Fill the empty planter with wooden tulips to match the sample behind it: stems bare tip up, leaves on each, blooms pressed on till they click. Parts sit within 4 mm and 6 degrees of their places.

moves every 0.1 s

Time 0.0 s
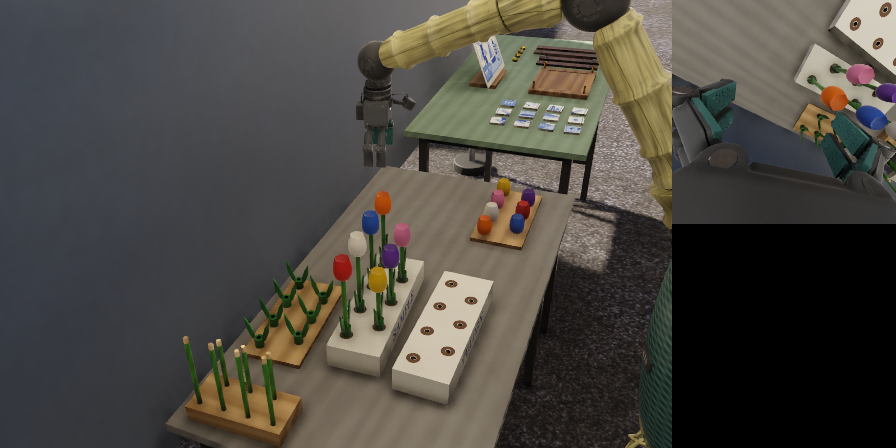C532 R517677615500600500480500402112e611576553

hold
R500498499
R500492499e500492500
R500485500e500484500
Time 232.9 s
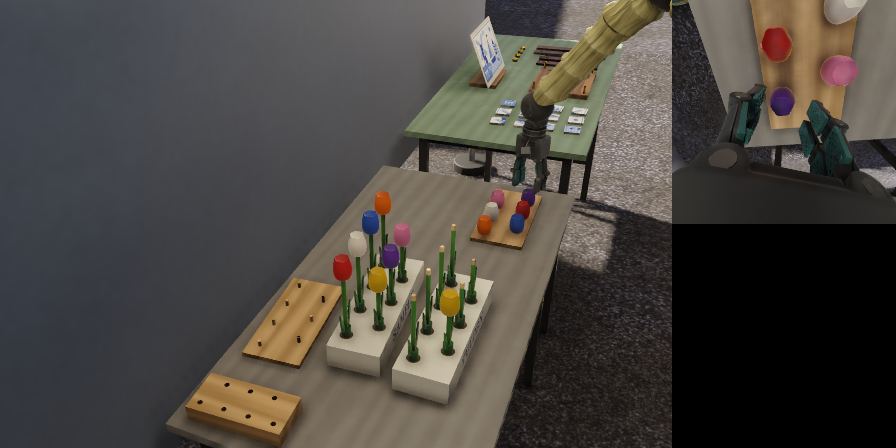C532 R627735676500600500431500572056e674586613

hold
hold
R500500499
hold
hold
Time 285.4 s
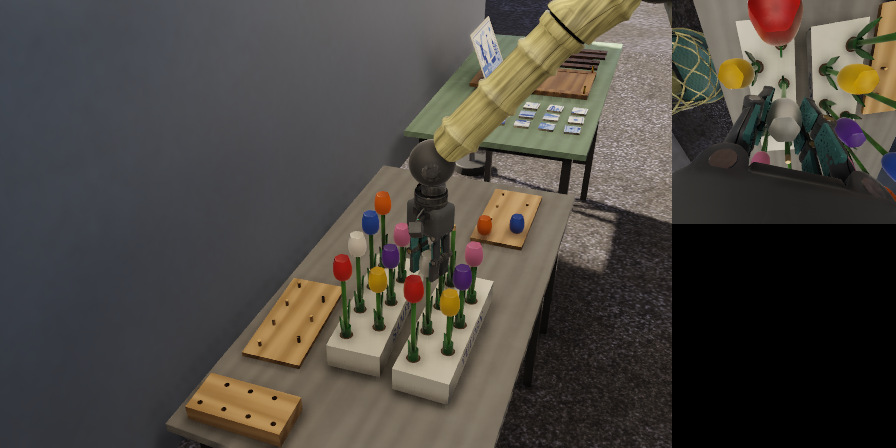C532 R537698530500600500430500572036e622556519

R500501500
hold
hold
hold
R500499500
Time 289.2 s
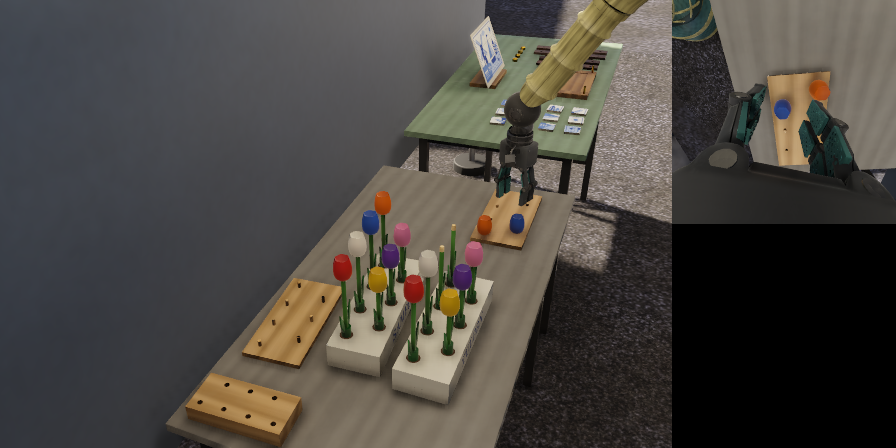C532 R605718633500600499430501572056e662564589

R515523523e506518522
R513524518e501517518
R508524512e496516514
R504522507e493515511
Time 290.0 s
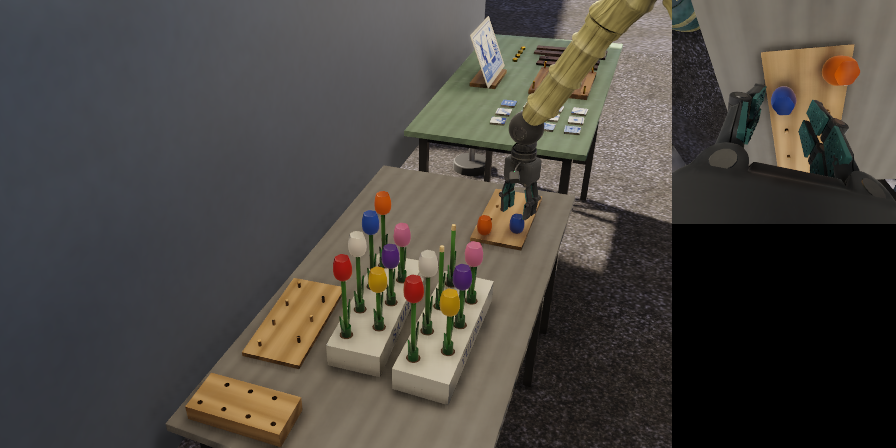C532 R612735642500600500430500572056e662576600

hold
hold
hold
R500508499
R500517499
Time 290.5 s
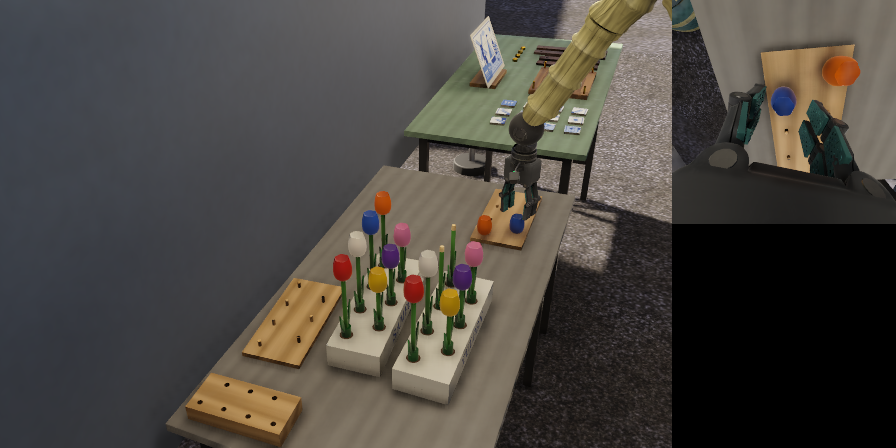C532 R612736642500600500430500572056e661577601

R500526499
R500528500
R500523499
R500513499
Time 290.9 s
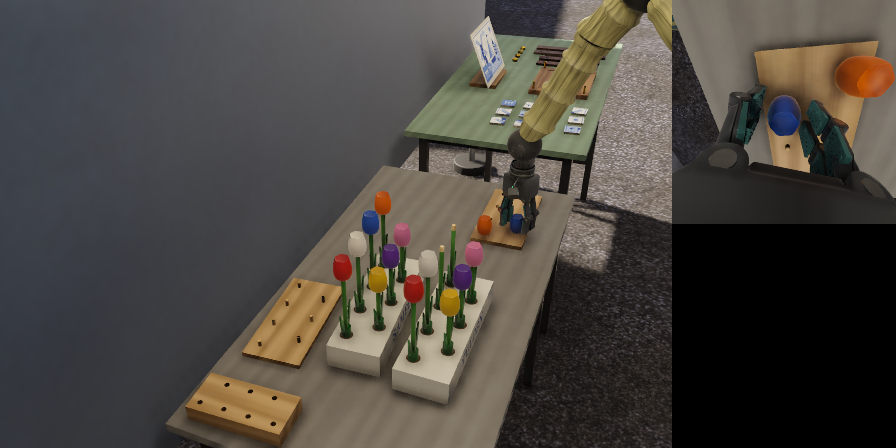C532 R612747642501600500430501572056e655584604

R500505499
hold
hold
R500499500500500501470
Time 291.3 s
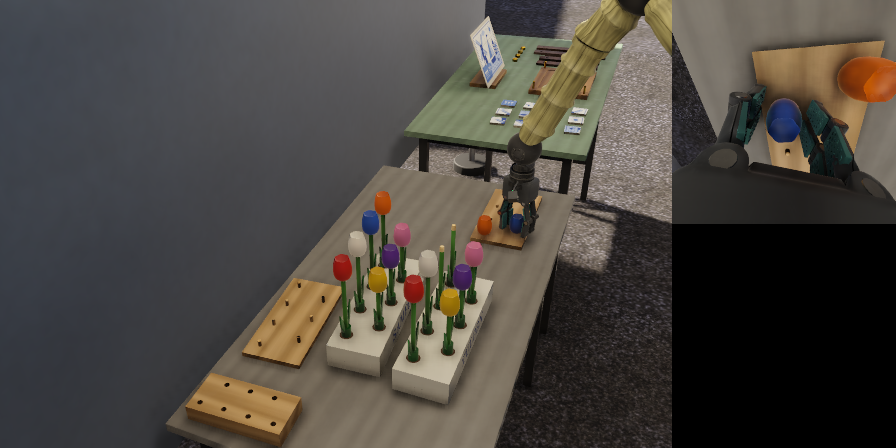C532 R612749642500600500430500572056e655585604

hold
R501499500500500500500
R500500499
hold
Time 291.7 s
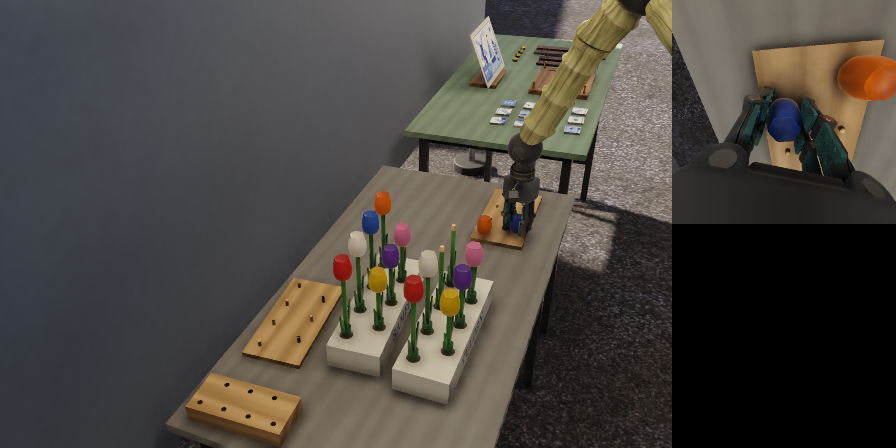C532 R612748642500600500430500572036e655585605

hold
hold
R500492500
R500483499
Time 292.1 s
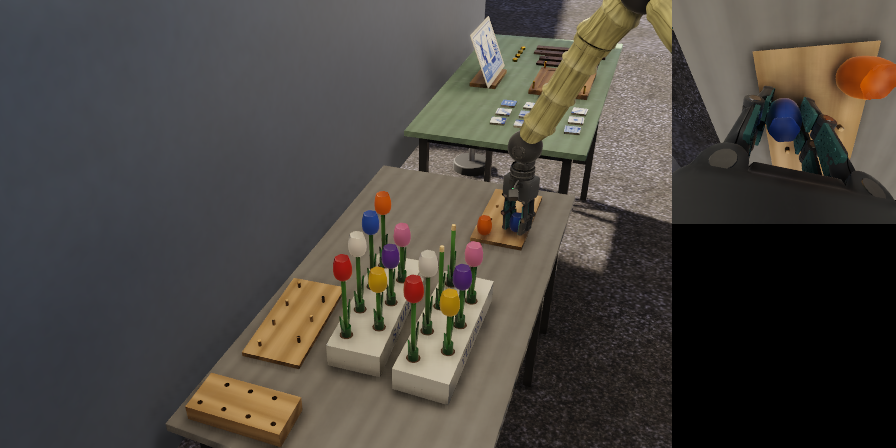C532 R612746642500600500430500572036e656584604

R497472494e509481490
R492465488e508475484
R486462480e502472477
R481462472e498472473
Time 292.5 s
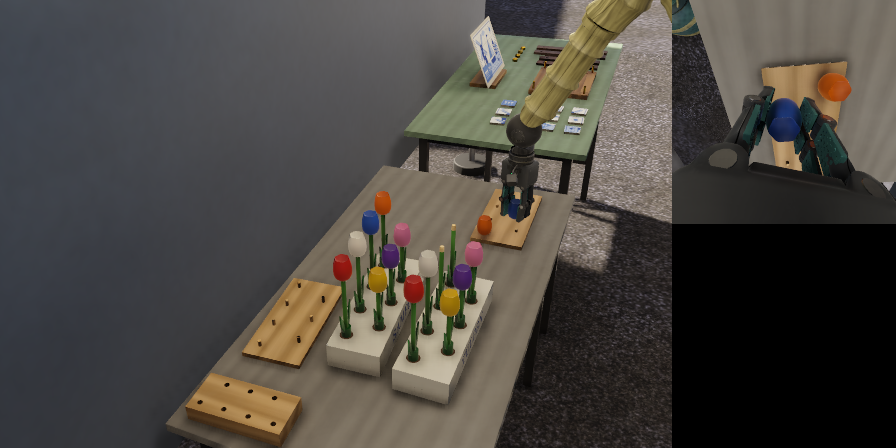C532 R607732636500600500430500572036e658574597

R477464467e495473470
R476467464e493475470
R475470463e492478470
R474471462e492480470
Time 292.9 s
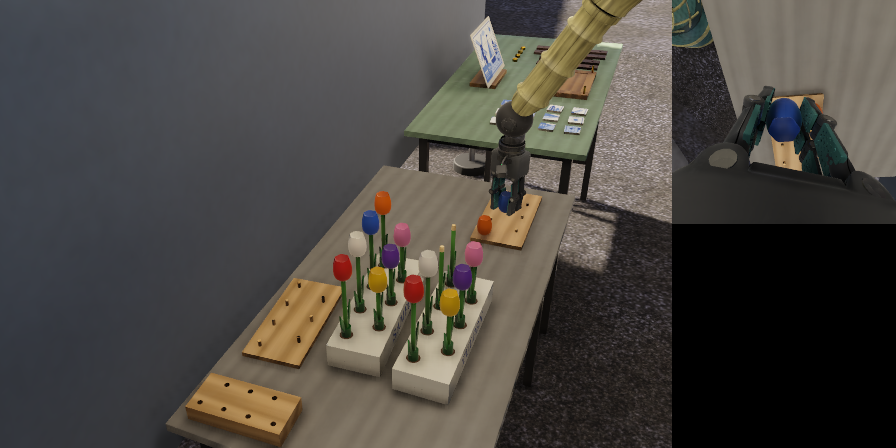C532 R597718620500600500430500572036e655563584

R474473461e492482470
R473473460e492483471
R473475460e492485471
R473476461e492487471
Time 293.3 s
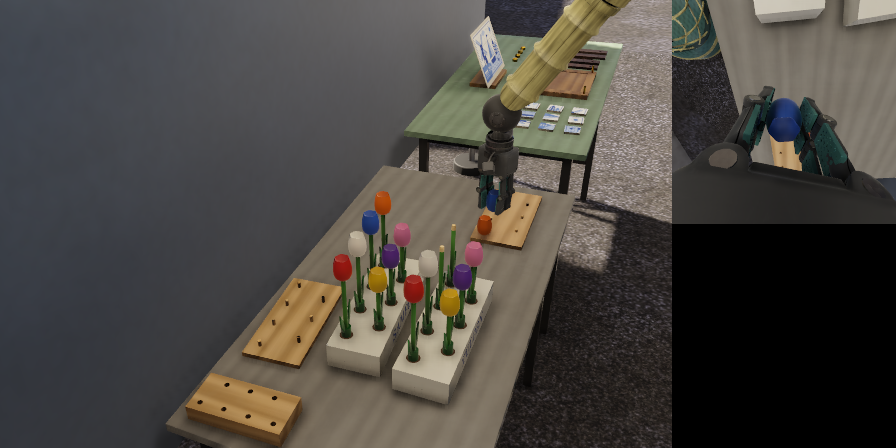C532 R585707603500600500430500572036e651555570

R473477460e493488471
R473477460e493489472
R472477459e492490472
R472478459e493491472
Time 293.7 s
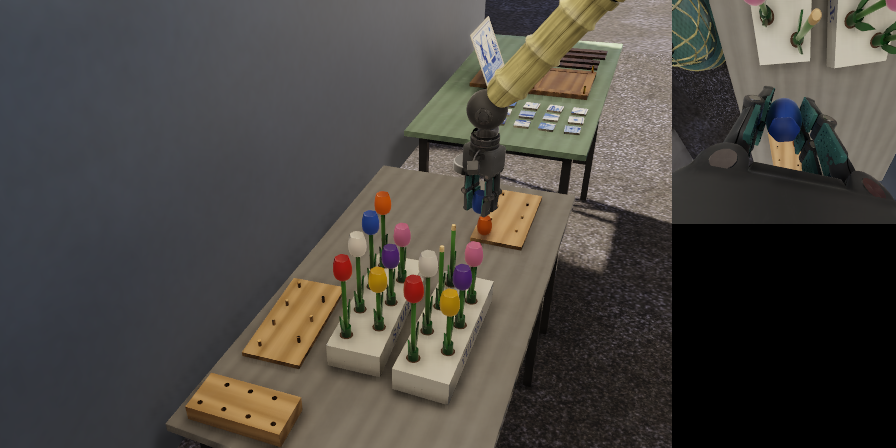C532 R573697586500600500430500572035e647550557

R472479459e492493473
R472480460e492494473
R473482461e491495474
R474485461e491497476
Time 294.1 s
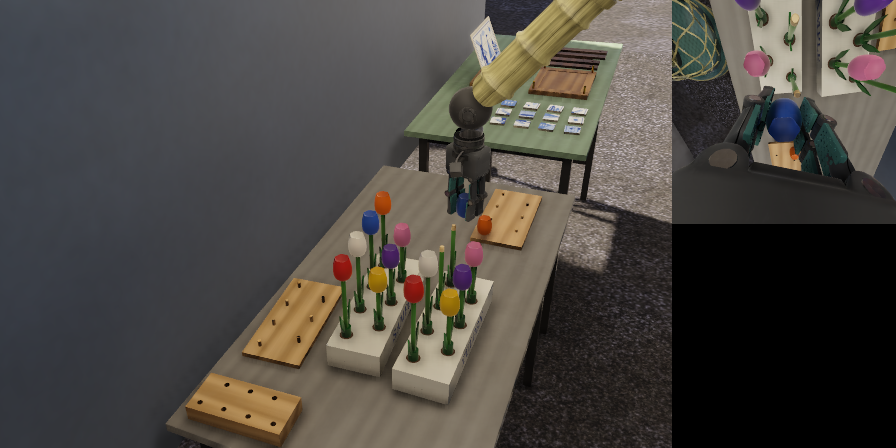C532 R561688568500600500430500572035e643547544

R476488466e491499480
R479492471e491501483
R484498476e490502487
R487502481e490503490
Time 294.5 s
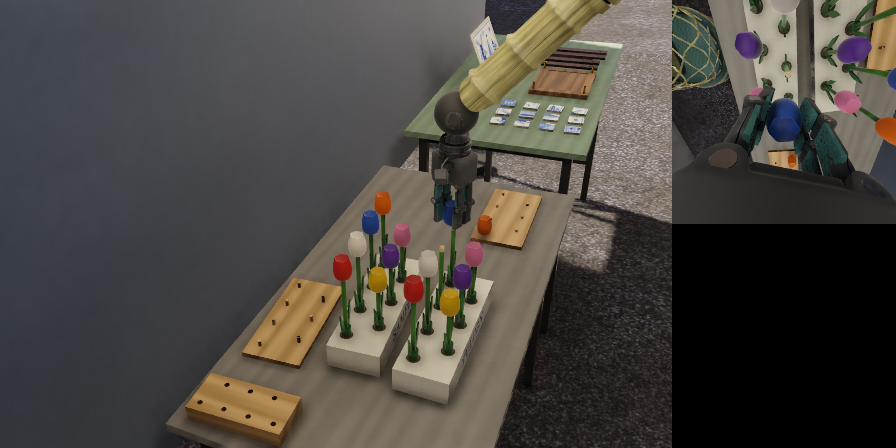C532 R552686556500600500430500572035e639547535

R491508487e490505495
R495513492
R498513496
R500511499
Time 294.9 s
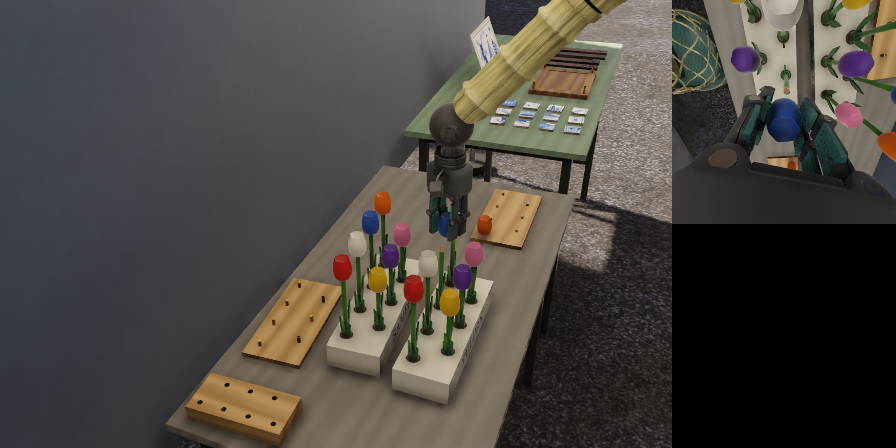C532 R550691553500600500430500572035e634549534

R500506500
R500502500
hold
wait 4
R499500498
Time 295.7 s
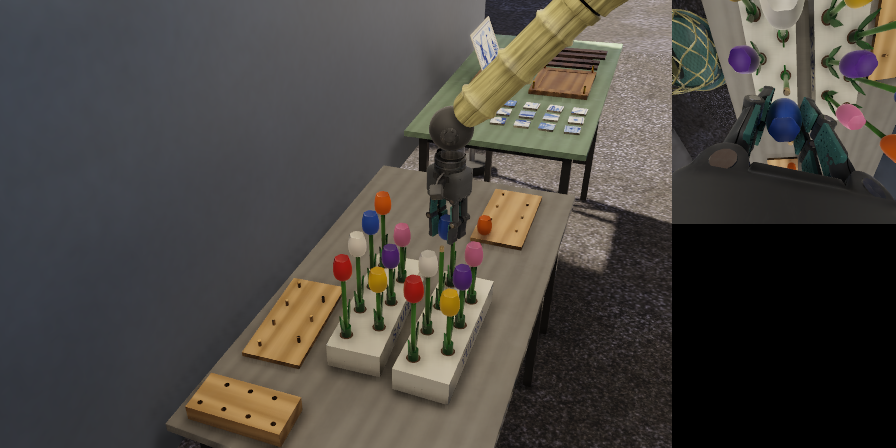C532 R550692553500600500430500572035e633550534

R498500497
R497501496
R496501495
R496501495
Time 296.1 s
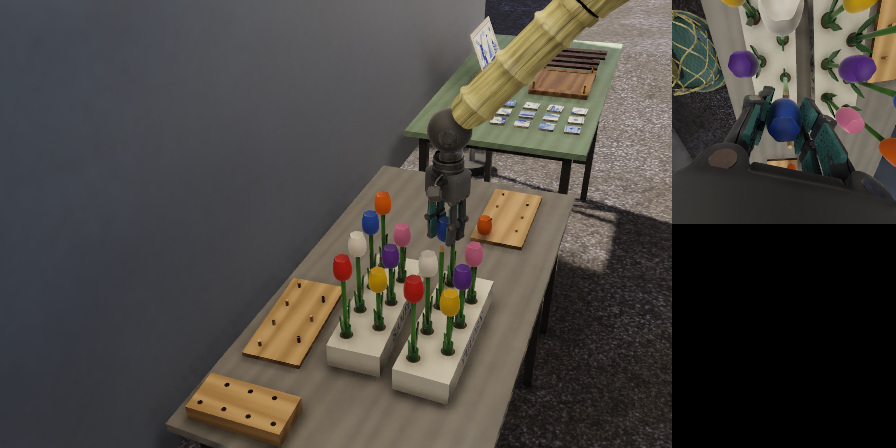C532 R549693552500600500430500572035e632551533

R497501496
R497502496
R497503496
R497504497
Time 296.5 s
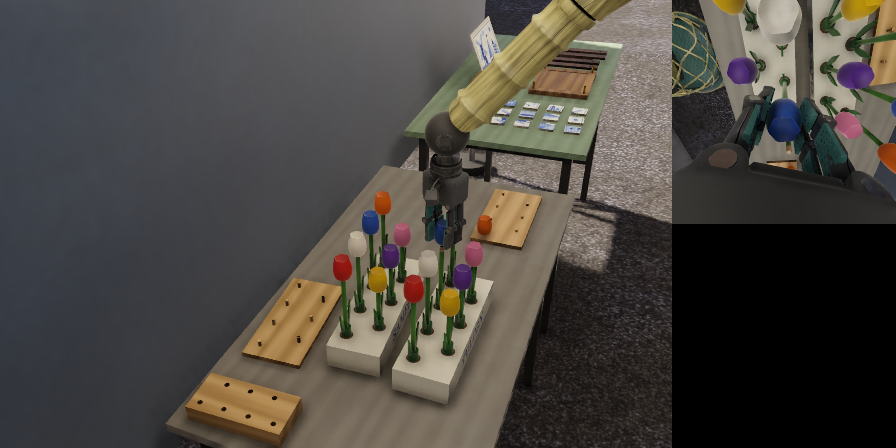C532 R547694550500600500430500572035e631551532

R499505499
R500506500
R500506500
R500505499
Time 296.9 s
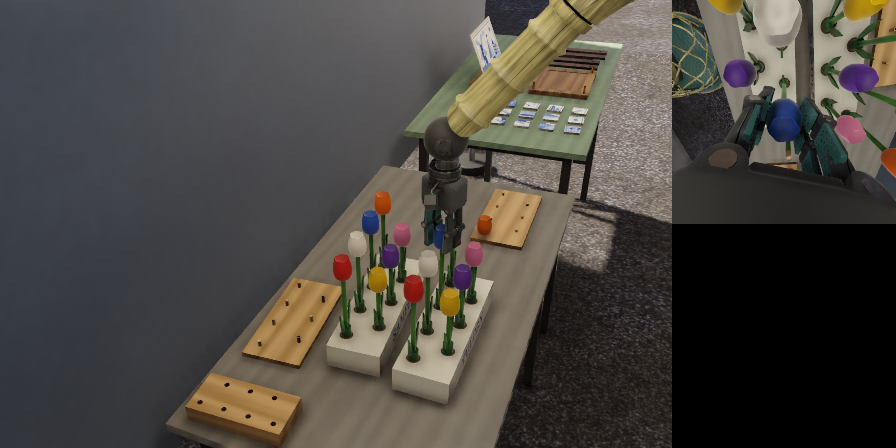C532 R547696550500600500430500572035e629553532

R500504499
R500502500
hold
hold
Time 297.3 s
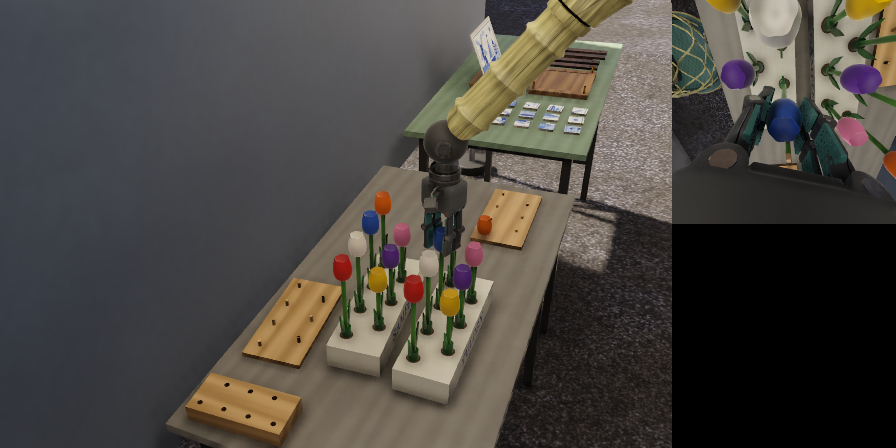C532 R547697550500600500430500572035e628553532

hold
R500503499
R500507499
R500509500
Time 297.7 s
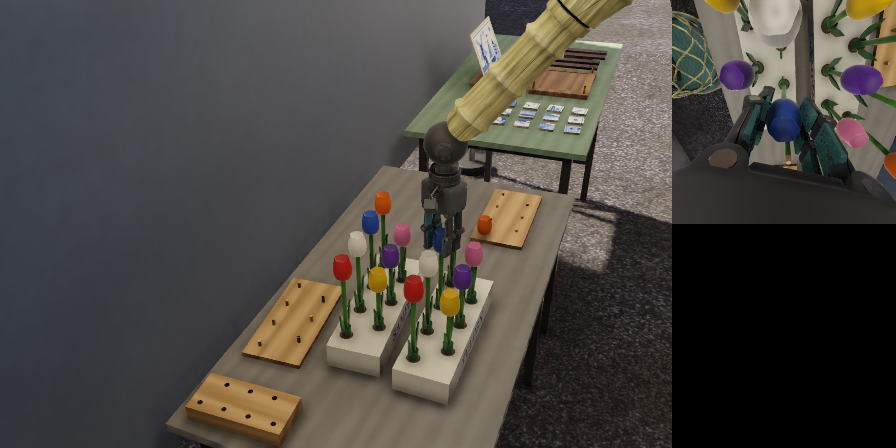C532 R547698550500600500430500572035e628553532

R501511500e495505505
R501511500
hold
hold
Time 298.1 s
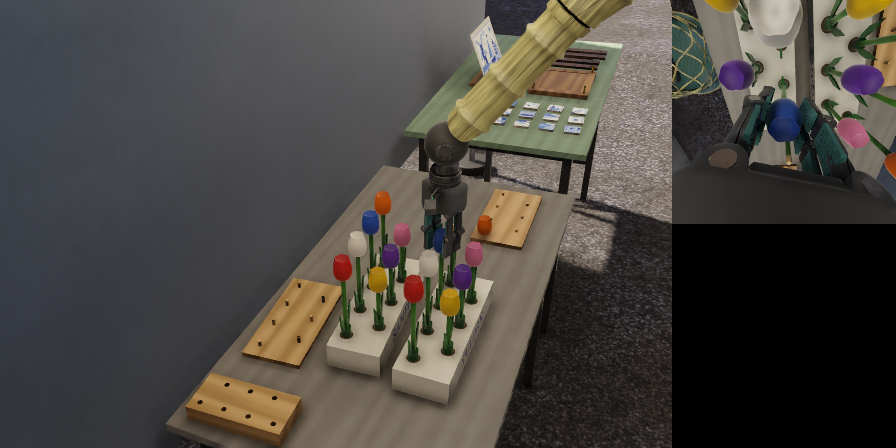C532 R547698550499600500430499572036e628554533

R500506500
R501501500500500499520
hold
R500500500
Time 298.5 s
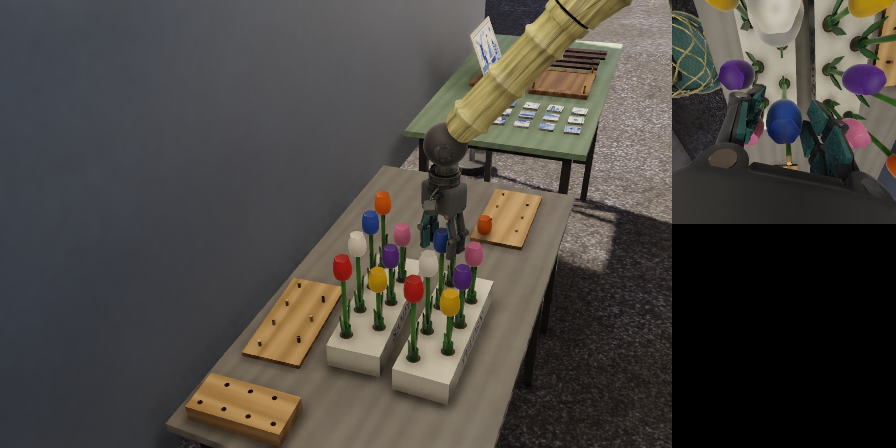C532 R547699550500600500430500572056e628554532

hold
hold
hold
R500492500
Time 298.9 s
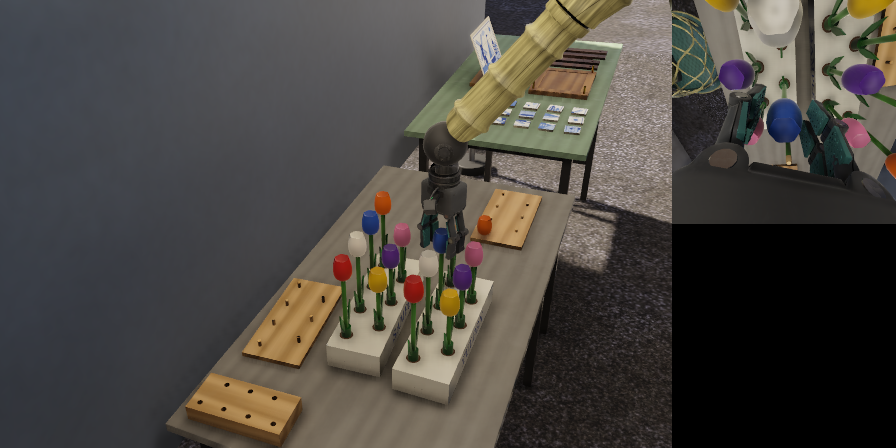C532 R547698550500600500430500572056e628554532

R500483500
R500474499
R501470500
R502472504e518489503
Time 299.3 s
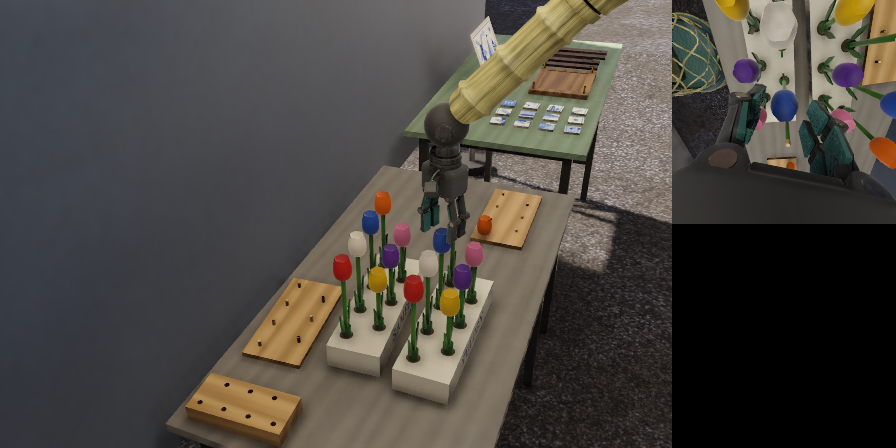C532 R547687550500600500430500572056e633549530

R505477511e517491508
R510487522
R515496532500499500500
R518506540
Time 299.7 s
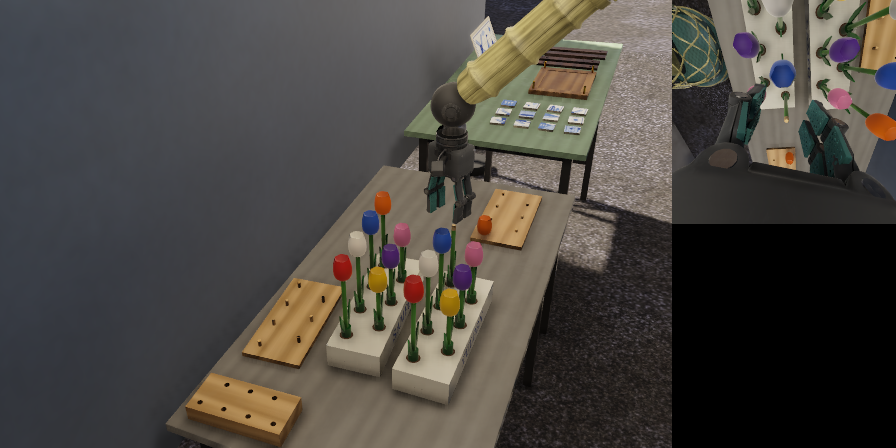C532 R551682559500600500430500571056e640547536

R521511546e509504531
R522515548e508506533
R521517547e507508532
R521518546e505509530
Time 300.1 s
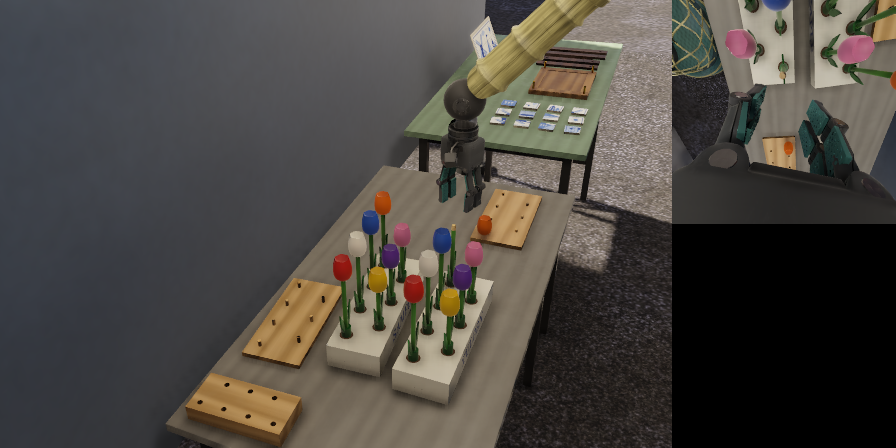C532 R561689581500600500430500571056e644549550

R521519546e505510530
R521519545e505511530
R520520545e505513530
R520521545e505514530
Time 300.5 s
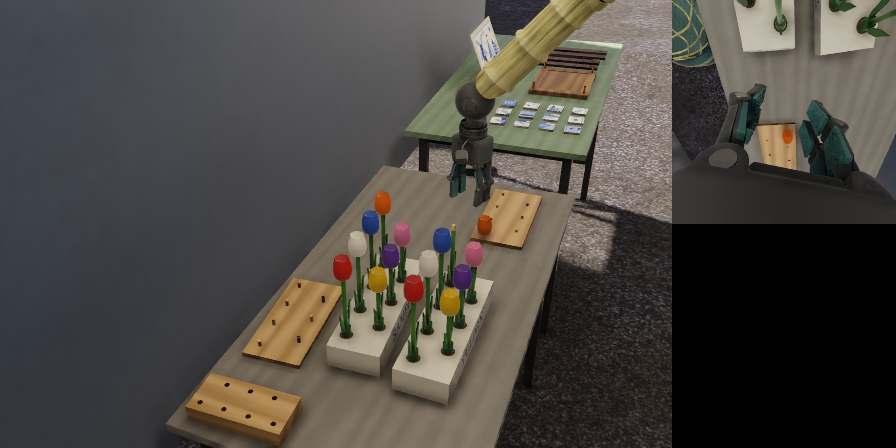C532 R571698602500600500430500571056e647554564

R520522545e505515530
R520523544e505516530
R520524543e505518530
R520525542e504519529
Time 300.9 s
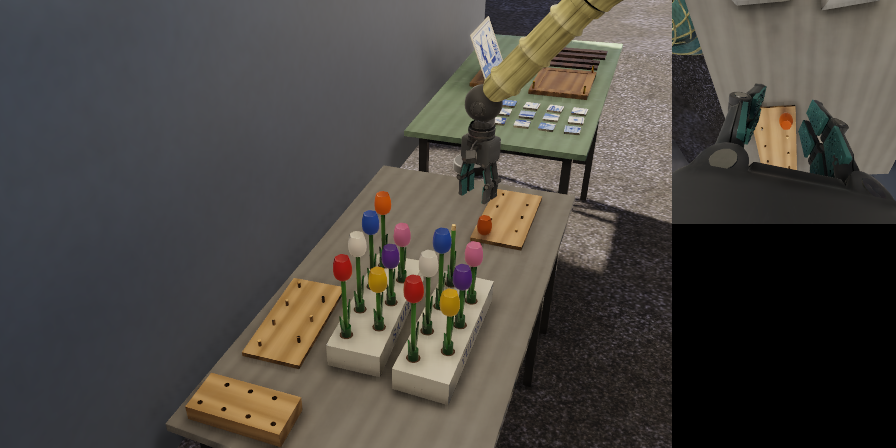C532 R580708621500600500430500571056e650561578

R519527540e503521529
R517528537e502522527
R514528532e501522524
R512527526e499521521
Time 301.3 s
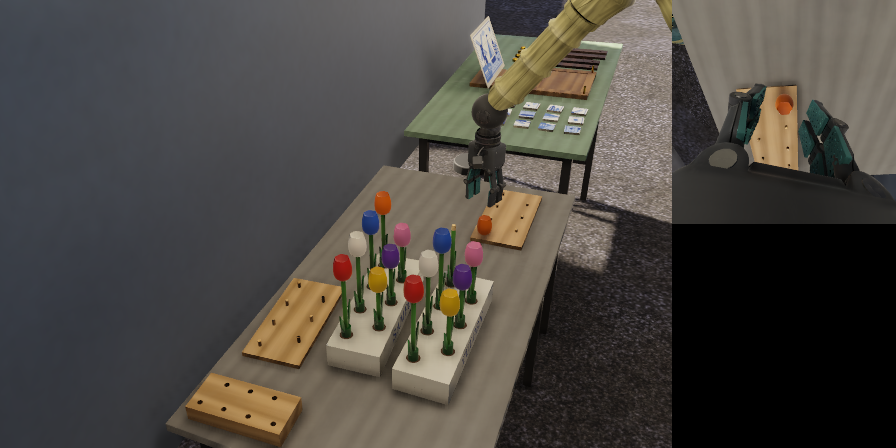C532 R587721636500600500430500571056e651571590

R510527519e497520518
R506526513
R503525507
R501520502
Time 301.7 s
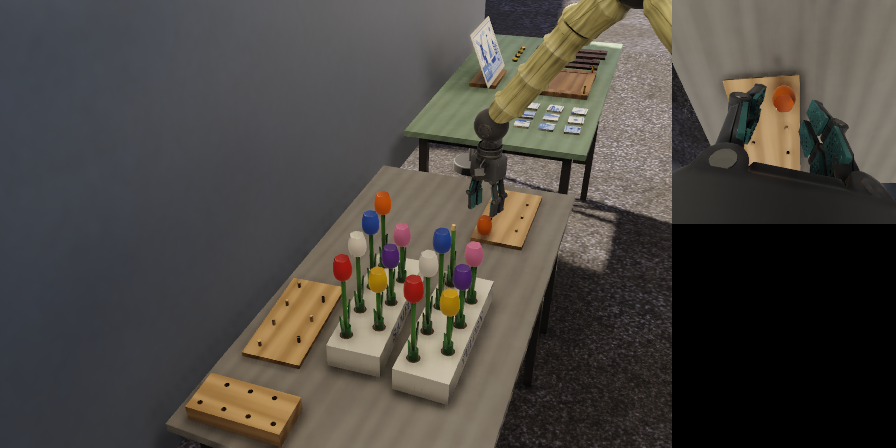C532 R589732642500600500430500571056e649579597

R500513500
hold
R500500499
hold
hold
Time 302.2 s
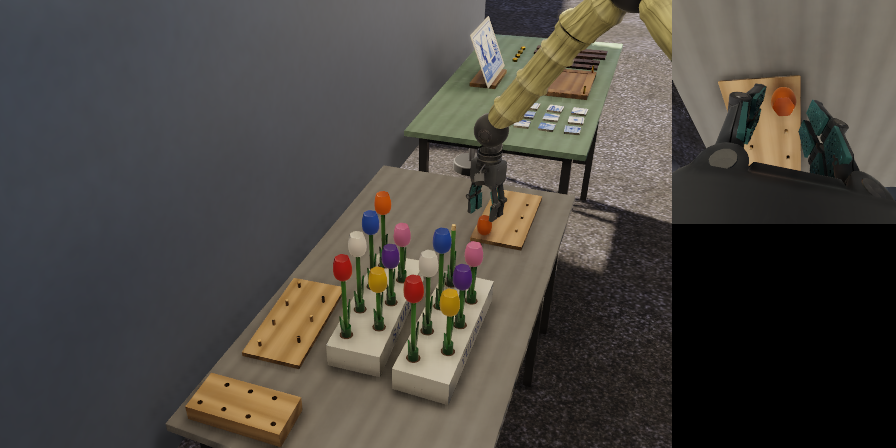C532 R589735642500600500430500571056e648581598

hold
R501508500
R501517500
R501526500
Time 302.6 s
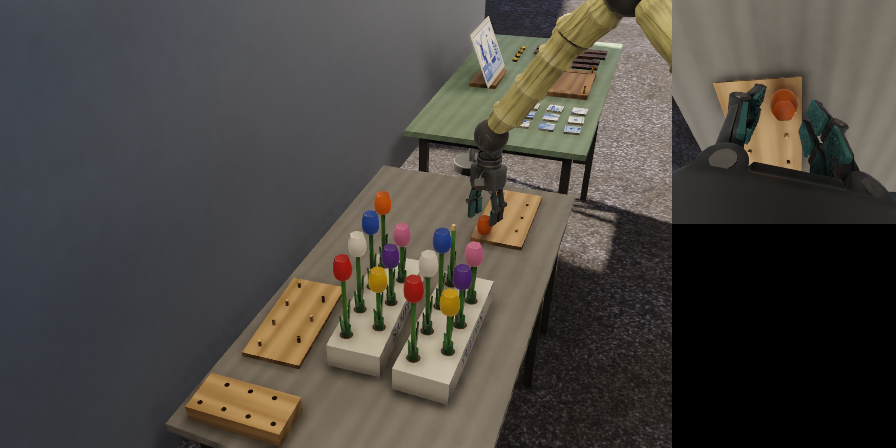C532 R589740642500600500430500571056e646584599

R501529500e492520510
R501523500
R500513499
R500505498
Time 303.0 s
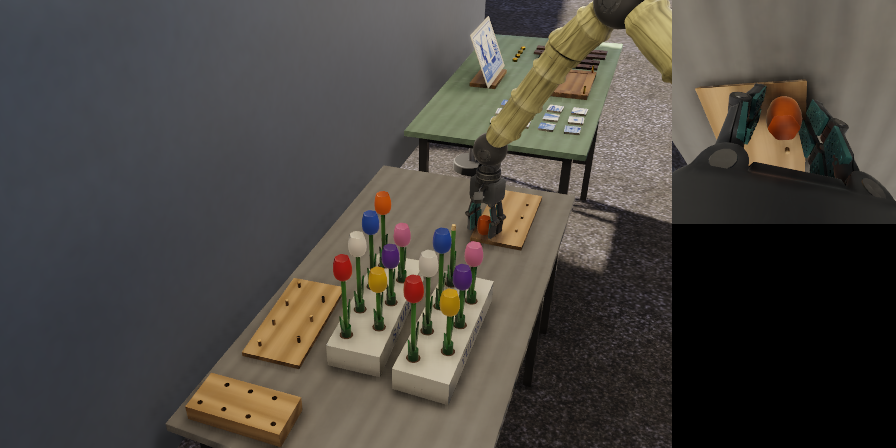C532 R590749642500600500430500571056e643590602

hold
hold
R500499500500500500470
hold
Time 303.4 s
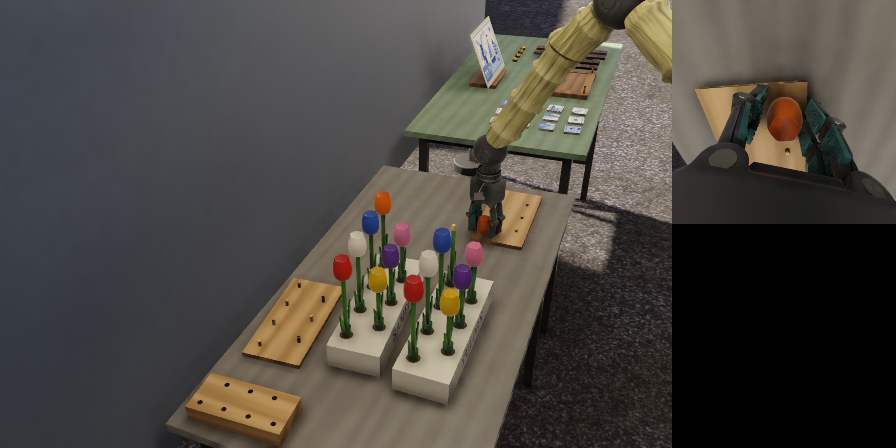C532 R590749642500600500430500571051e643591602

hold
hold
hold
hold
R500492500
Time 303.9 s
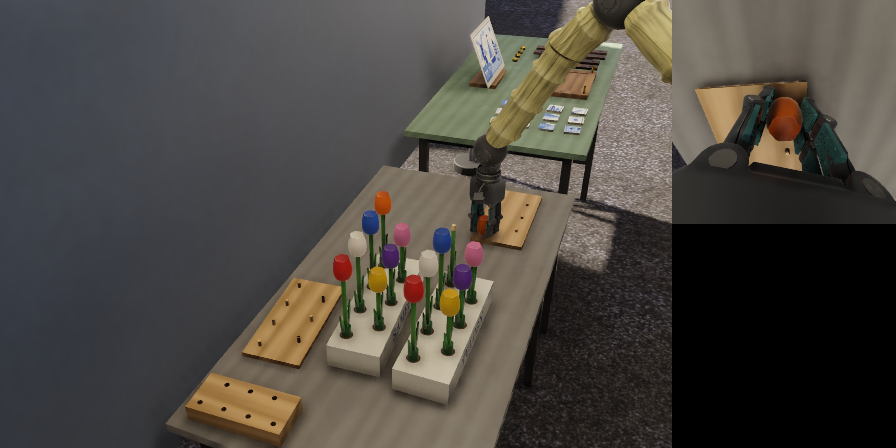C532 R590748642500600500430500571036e643591602

R499482499
R498468495
R497458490
R493453482e511467480
